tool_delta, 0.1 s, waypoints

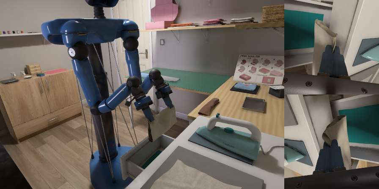R 22 458 810, 38 86 -34, -65 51 56, 3. L 152 459 960, 39 86 -34, 65 -51 -56, 3. Base. Camera 1380, -2 36 93, 100 6 0

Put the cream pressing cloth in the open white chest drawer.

R498512557501500499497 L502488557499500499497 B500500500
